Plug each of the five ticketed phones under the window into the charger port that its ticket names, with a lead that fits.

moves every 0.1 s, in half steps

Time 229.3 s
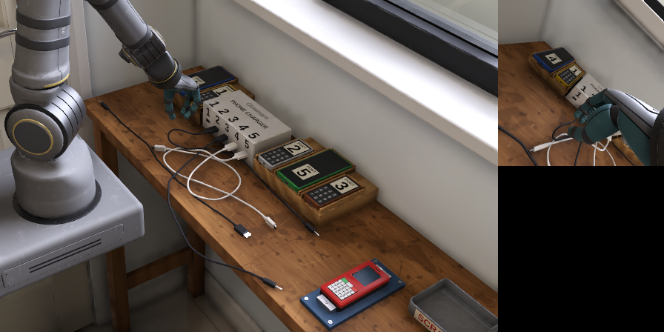C537 R470701562488599503578507562016t512525604i518554605m504554605e430595497

R491506493502460504500e535504469
R491506493502458502500e557512451
R489506493502454502500e585518434
R489508493502450502500e600528425
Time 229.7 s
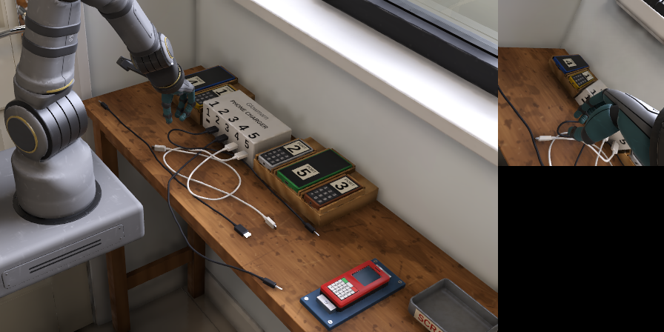C537 R468702561486599501562508578016t512525604i518554605m504554605e438596491

R489512493502450504500e610542420
R491514493500450504500e614560421
R493516493500450504500
R494518495500450504500e617600419
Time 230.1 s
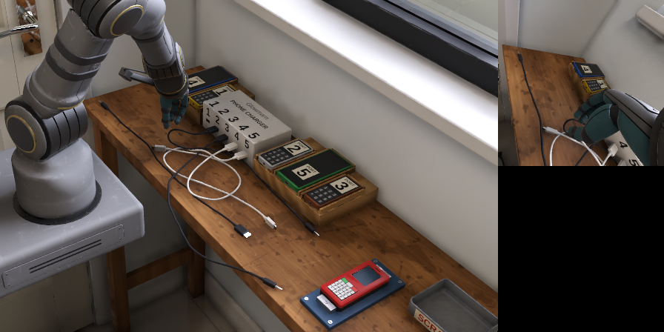C537 R466704560484599497537509592016t512525604i518554605m504554605e456604478

R494518497500452504500e612614425
R494520497500456504500e594618439
R496520498498462504500e575608457
R496520498498474502500e549578475
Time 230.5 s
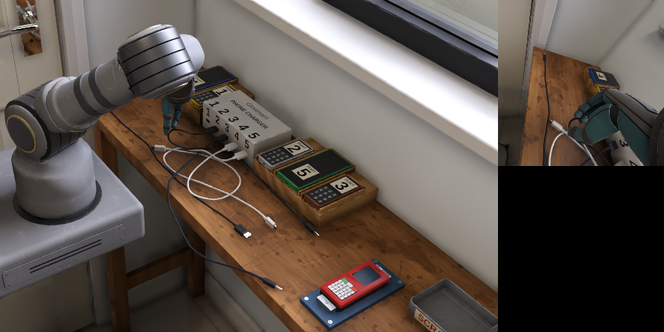C537 R466707559483598493515510598016t512525604i518554605m504554605e472622468

R498518498e527548489
R498510500500494500500e513522495
R500506500e504508498
hold
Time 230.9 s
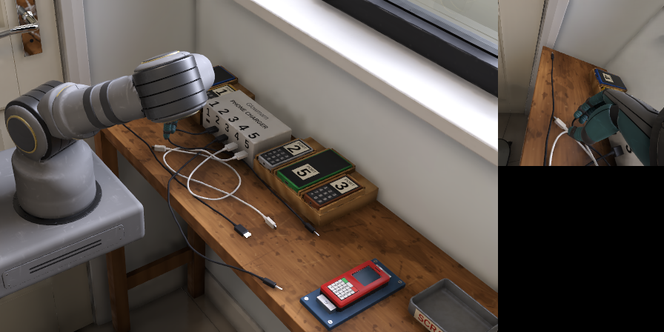C537 R465709559484598491506510599016t512525604i518554605m504554605e476628466

hold
hold
R494510501504502500500
R488524501510506501500
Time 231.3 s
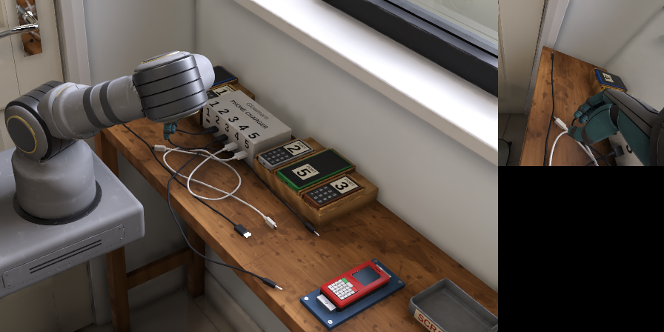C537 R465710559484598491506510599016t512525604i518554605m504554605e476628466

R482538500514508501500
R480542500516510502500
R484538500512506501500
R490528499
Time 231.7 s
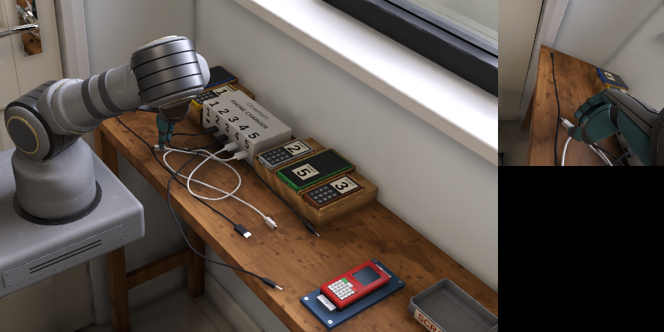C537 R462716560483599500511502599016t512525604i518554605m504554605e474623470

R496520498
R498516498
R500510500
hold
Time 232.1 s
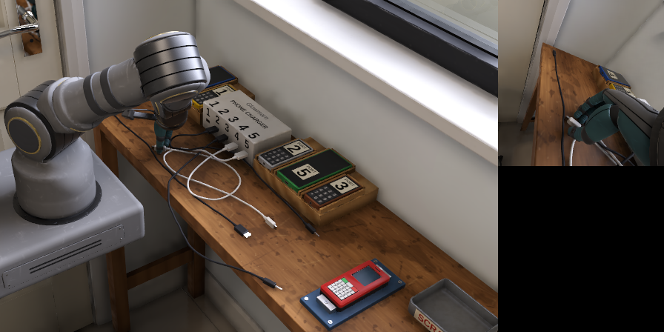C537 R461719559483598501511501599016t512525604i518554605m504553605e475624472

hold
Rm500501500
hold
Rt500505500i500495500m500496500
hold
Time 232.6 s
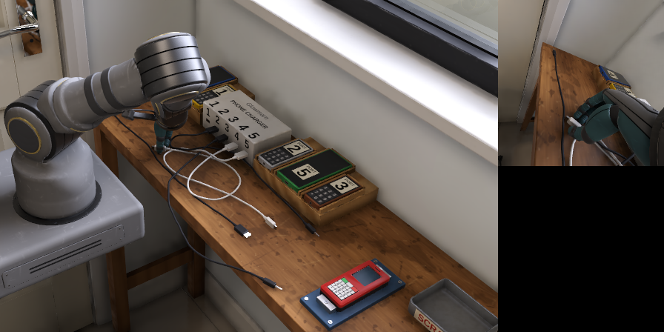C537 R461719559483599501511501599012t512527605i518552605m504552605e475624472

Rt500505500i500495500m500496500
Rt501505499i500497499m500499500
Rt502521491i499486494m500494497
Rt505534480i499477488m500488494
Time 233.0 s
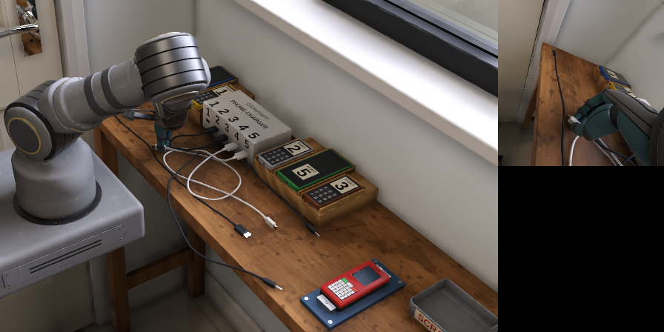C537 R461720559483599501511501599002t513533603i517548605m504548604e475624472

Rt506538474i499473484m501486493
Rt506535477i499474486m501487494
Rt505530482i499478488m500489495
Rt504529483i499479489m497490495
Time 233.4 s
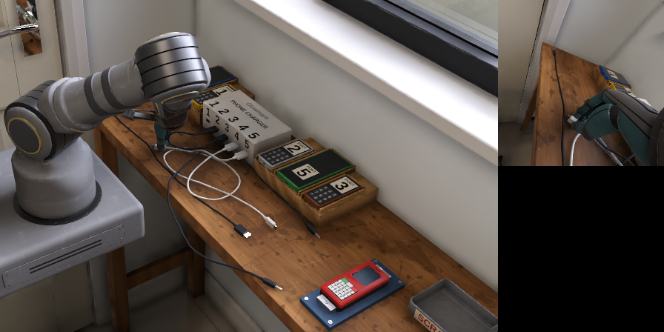C537 R461719559483599501511501599001t513534603i518547605m506548605e475624472

Rt504525487i499482491m498491496
Rt503522489i499484492m499492496
Rt503519491i500485494m500493497
Rt503517492i502486494m500495497
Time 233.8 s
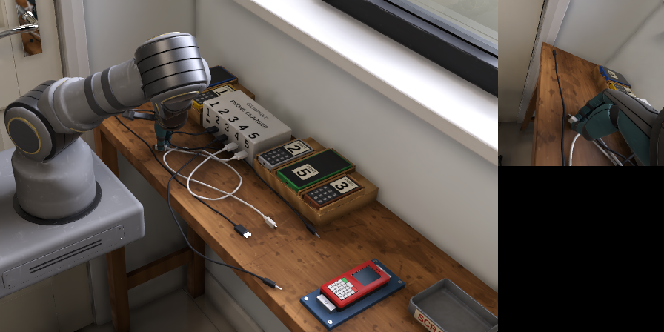C537 R461720559483599501511501599002t513534603i517548605m504548604e475624472

Rt502517493m500495498
Rt501516494i498488495m500495498
hold
Rt502516493
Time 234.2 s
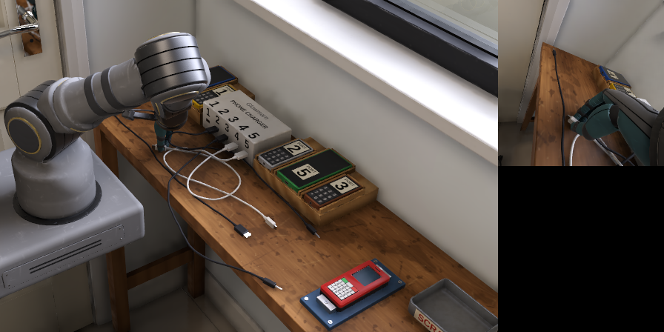C537 R461719559483599501511501599002t512533604i516548605m503548605e475624472

Rt502515493i500489495m500496498
R500498500t502514494i501489496
R502494500t502516493i501488495m500495498
R502488500498504502500t502520491i500486494m501494497
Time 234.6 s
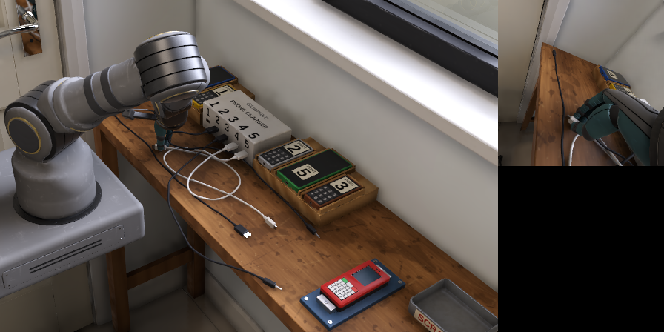C537 R461719559483599501511501599002t512533603i518547605m503549605e475624472

R500482502496508502500
R500476502492514501500i498486494m501493497
R500470504488520503500
R500468504481530504500
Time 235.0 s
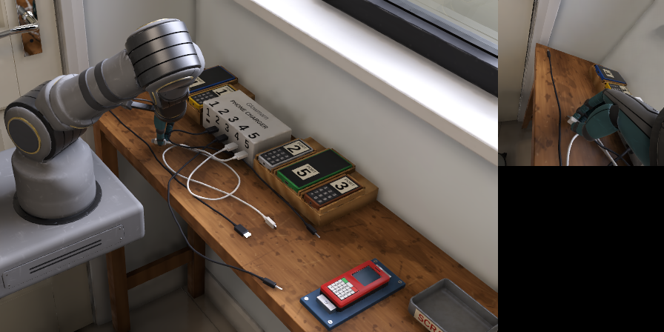C537 R461715560481598497519506598002t512533603i518547605m504549605e473620473

R499466506477536506500
R501466506475540508500
R501464508475542510500t503519492i499488495
R499466510475542512500
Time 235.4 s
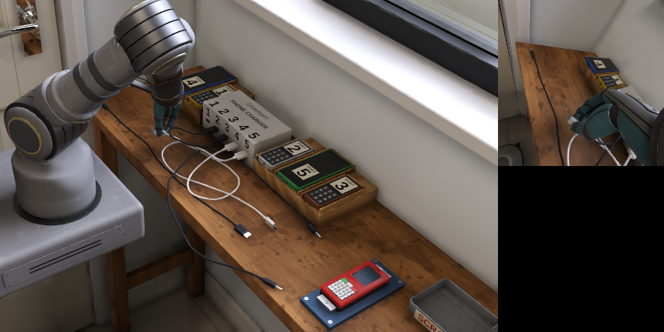C537 R461710561476596489540521589002t512533603i518547605m504549605e469614477

R497466514475542512500t503518492
R494470518477542514500t503517493m499493497
R494472520477542514500t503516493i499489495
R492478523478542516500m500494497
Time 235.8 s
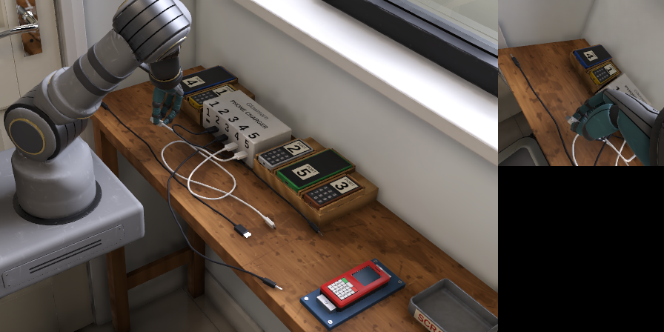C537 R460705563465592483557535574002t512533603i518547605m503549605e468612482

R489482525480542518500t503515494i499490496
R489488527480542520500
R489492529482542520500t503516494i498489496
R489496529482542520500
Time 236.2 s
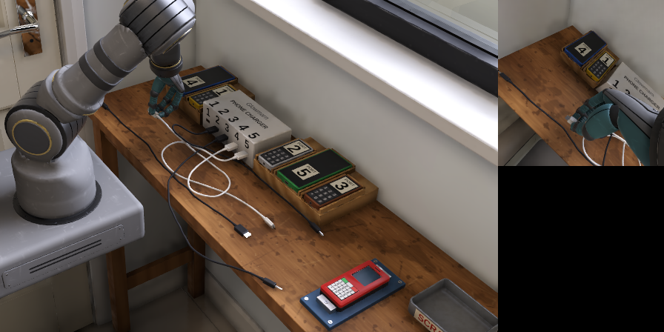C537 R458703568451585483568550554002t512533604i518547605m504549605e469613489

R489498529484542523500
R489500529486542523500
R489500527488542523500t502514494i500490496m500495498
R489502527487542525500t502513495i500491496
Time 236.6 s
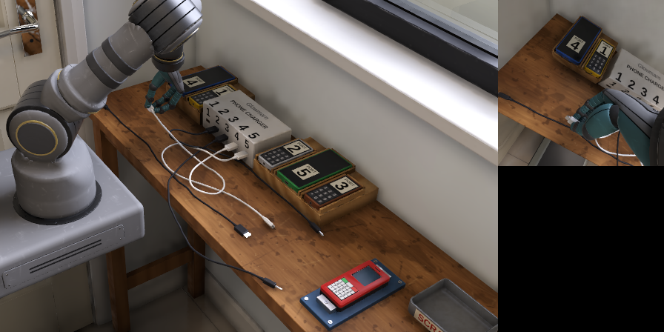C537 R455702572437577490571562533002t512533604i518547605m504549605e472615495

R489502527489542525500t502512495m500496498
R491504527491542527500i499492497
R491504527493544525500
R493504527495544528500t502515494i499490496m500495498e511516515
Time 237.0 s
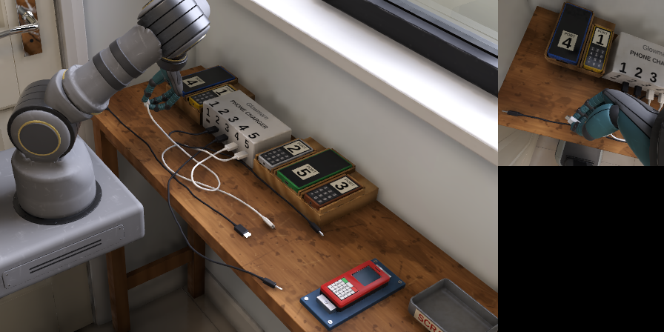C537 R453703577426567503566574512003t512533604i518548605m504549605e474619499

R493506527495542528500t502517493i499488495m500494498e511516511
R493506527497542528500e513520507
R493508527499542526500t503518492m500493497e522530500
R493508525501544526500t503517493e527538491
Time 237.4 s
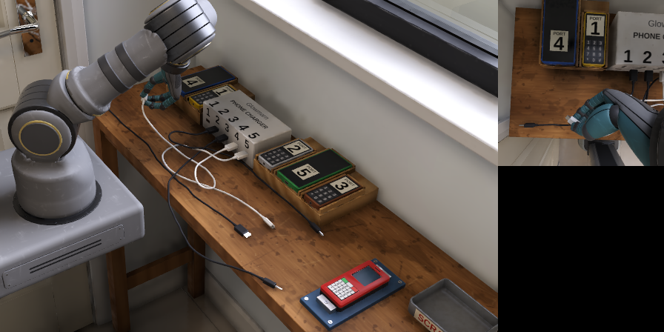C537 R452703583419555521555583497002t512533603i517548605m504549605e477622500

R495510526503544526500e527540489
R495512526505542527500e530546483
R495512526507542527500t503515494i500489496m500494498e528546483
R497514526507542527500e524540482
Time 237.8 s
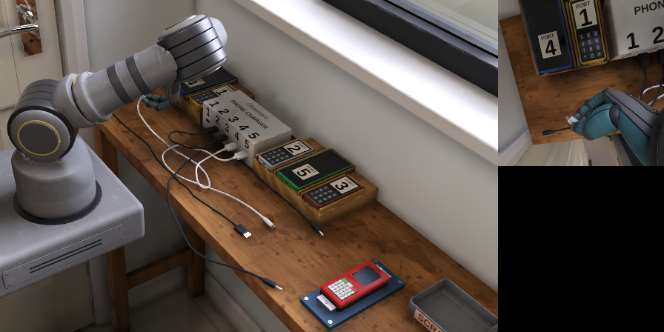C537 R451705588419542542540591487002t512533604i518547605m504549605e481629498

R500514524509542527500t502514494i499490496m500495498e522542478
R504516522510544525500t502513495e520544478
R508518523512544525500t502512496i499491497e518542476
R512518521514544523500t502511496i500492497m500496498e514536477
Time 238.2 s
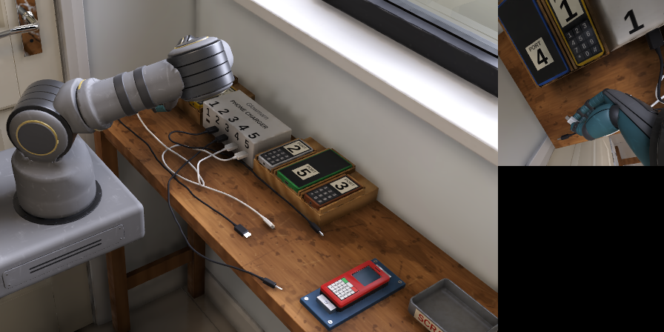C537 R451707592426529560525596485003t512533604i517547605m504549605e485636494

R514520519516542524500e512530479
R517520516518542522500t502511496i499493497
R517520514518542522500t501510496
R519520514518540518500
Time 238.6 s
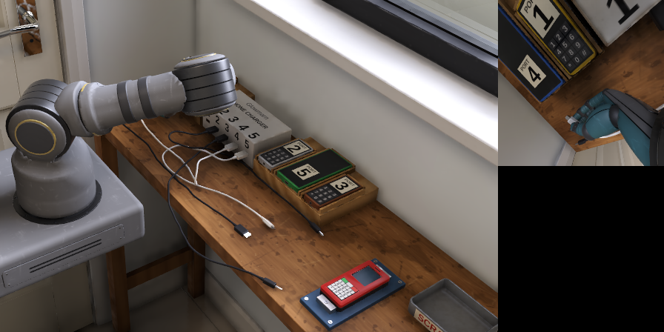C537 R454710596439514578509599490003t512533604i517548605m504549605e487641491

R519516514517536516500t502511496i500492497
R519514512515530514500t502514494i500490496m500496498
R517510510511524509500t502517493i500489496m500495498
R511508507507516507500
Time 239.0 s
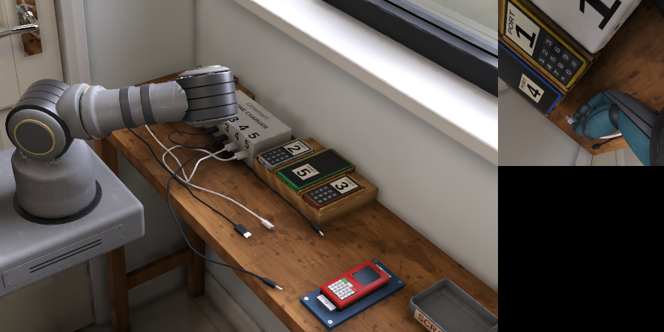C537 R458712598455502589500600498002t512533603i518547605m504549605e488645489

R508504505t502517493i499488495m500494498
Rm500494497
R504500502t502516493i499489495
Rt502515494i500490496m500495498
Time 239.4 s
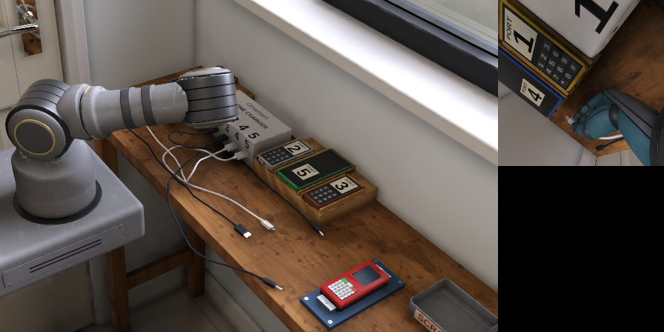C537 R459713599457500590499600499002t512533604i516547605m504548605e488646489

hold
hold
hold
hold
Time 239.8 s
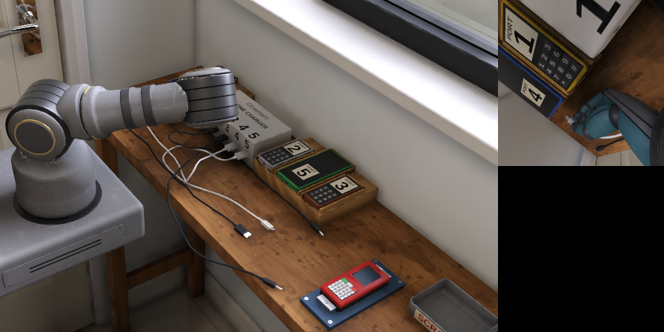C537 R459713599457500590499600499002t512533604i517547605m504549605e488646489

Rt502514495
hold
Rt502513495i500491497
Rm500496498
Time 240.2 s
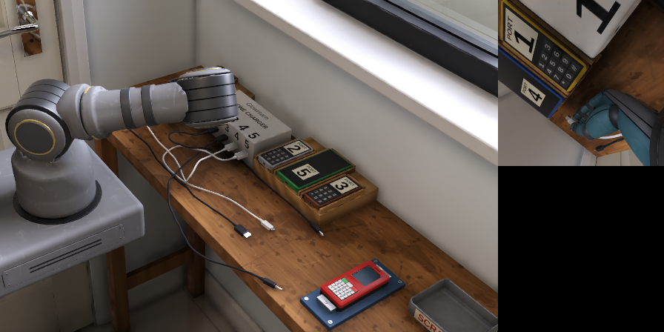C537 R459713599457500590499600499003t512533604i517548605m504549605e488646489

Rt502512495i500492497
R506500503t502511496
R510500505500502500500t501510496i499493497
R515500508498502502500t501511496
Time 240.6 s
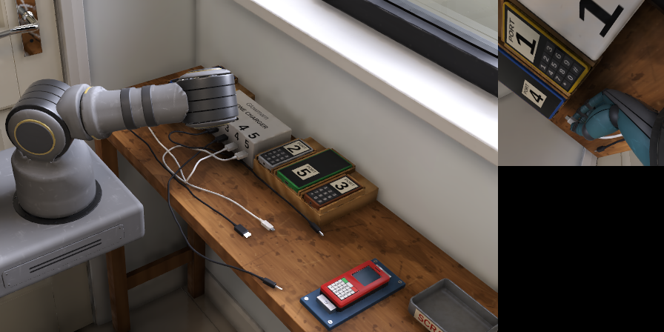C537 R459713600458500591499600499003t512533604i517548605m504549605e488646489

R517500510498504502500t501512496i499492497
R517500510t502514494i500491496
R513500509t502515494i500490496m500495498
R511500507t502517493i500489496
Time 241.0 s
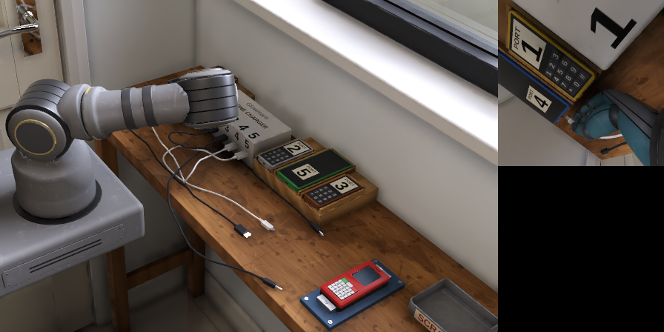C537 R462713601459501591498600498002t512533604i518548605m504549605e488647490

R509500507t503520491i499486494m500493497
R508500505t503522489i499485493m500492496
R506500503t503521490
R504498502t502517493i498488495m501494497
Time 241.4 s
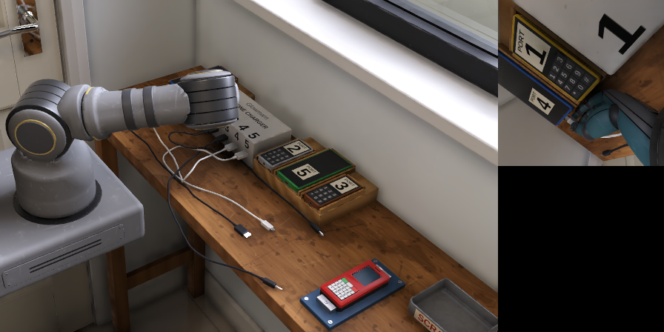C537 R463713602459501591498600498002t512533604i520546605m503548605e488648491

R504498502t502518492m501493497
Rm501494497
Rt502511495i499493497m500496498
Rt503511496
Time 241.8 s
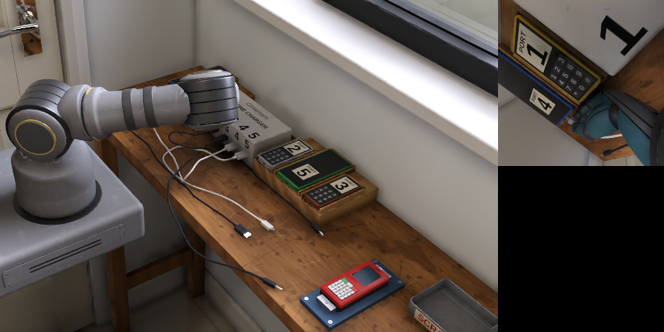C537 R463713602459501591498600498003t511533603i517547605m504549605e488648491

R502500500
Rt503516494i500490496m500494498
Rt504523489i499485494m500492497
Rt505527486i499483492m500491495
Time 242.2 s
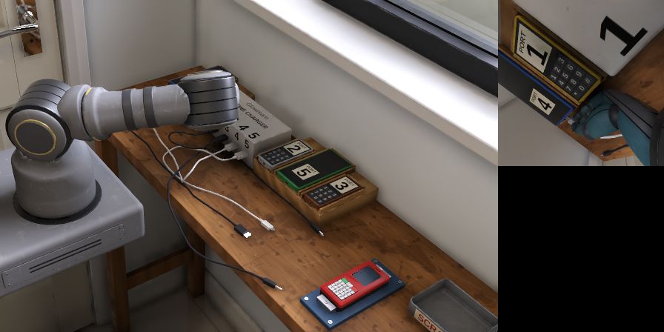C537 R463713602459501591498600498002t511533603i516548605m504549605e488648491

R498500498t505525487
R496500496t503517492i501488495m501494497
R494500495t503514494i499490496
Rt502513495m500495498
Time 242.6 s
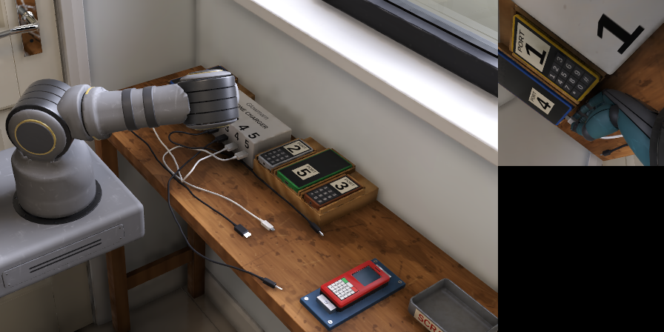C537 R463713602459501591498600498002t512533603i518547605m504548605e488647490

Ri499491496
Rm500496498
Ri500491497
Rt502515494
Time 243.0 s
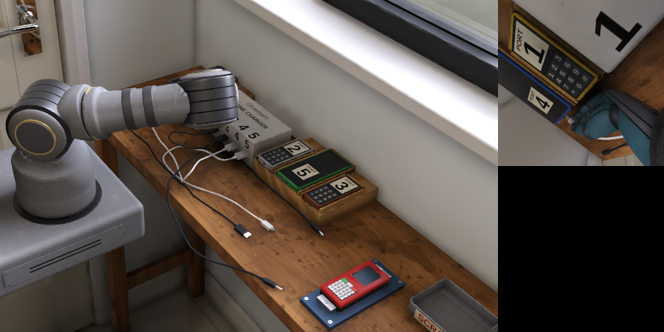C537 R462713601459501591498600498002t512533604i518548605m504548605e488647490

Rt502517493i499489496m500495498
Rt503520491i499486494m500493497
Rt502516493i499488495m500494497
R502500500t502514494i499490496m500495498
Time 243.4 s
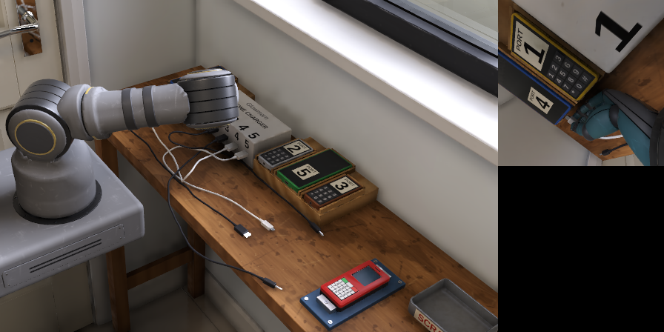C537 R462713601459501591498600498002t512533603i518547605m504548605e488647490

R504500502t502514495
Rt502513495i499491496
Rt502514494
Rt502513495i500492497m500496498
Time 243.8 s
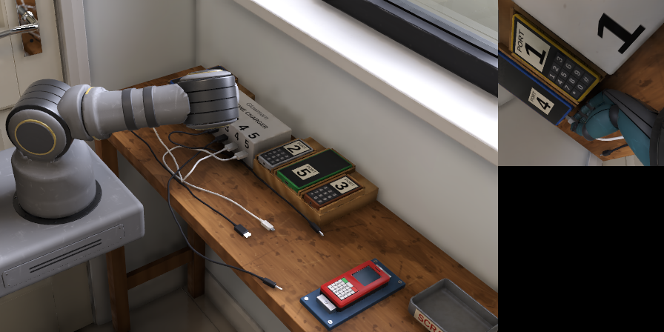C537 R463713602459501591498600498002t512533604i517548605m504548605e488648491

hold
Rt502514494i500490496
Rt502515494m501495498
hold
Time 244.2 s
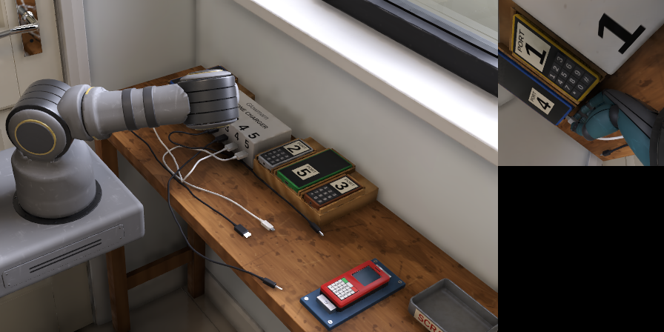C537 R463713602459501591498600498002t512533603i517548605m504548605e488648491

Ri500489496
R502500502
hold
R504500502t502516493
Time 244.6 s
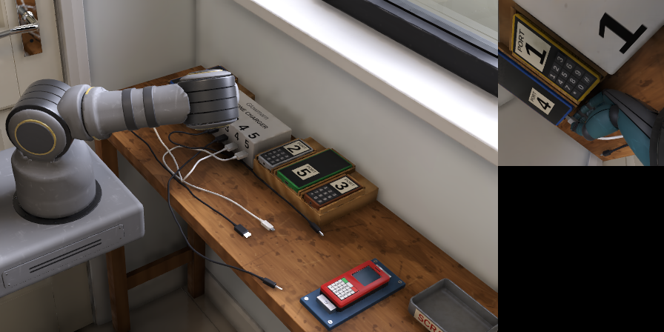C537 R463713602459501591498600498002t512533603i517548605m504548605e488648491

R504500502t502518492i499488495m500494497
R504500502t502519492i499487495
R504500502t502519491i500487494
R504500502
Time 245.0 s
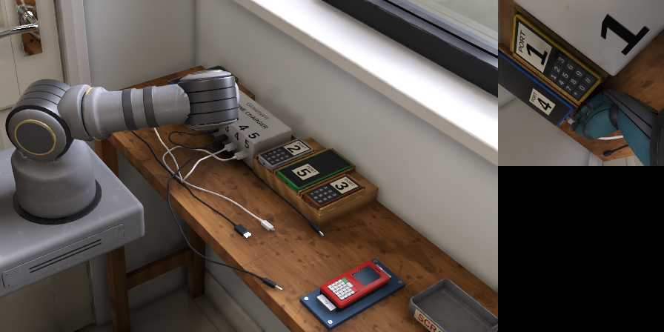C537 R463713602459501591498600498002t512533603i518548605m504548605e488648491

Rt502518492i500488495
hold
hold
R504500502500500502500t503521490i498485493m500492496
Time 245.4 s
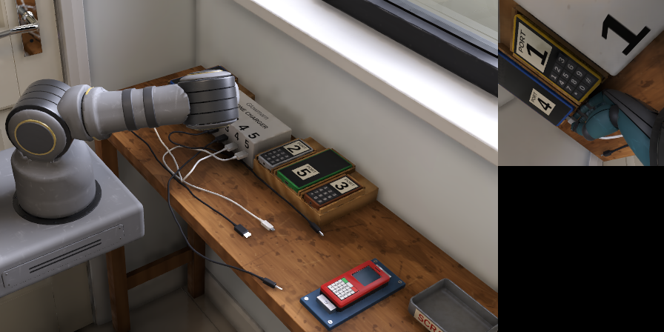C537 R463713602459501591498600498002t512533603i518548605m504548605e488648491

R504500502499500506500t506532480i498477487m500488493
R504498502499500508500t507536476i498474485m500486492
R506498503499500508500t507536475
R506498503497500506500
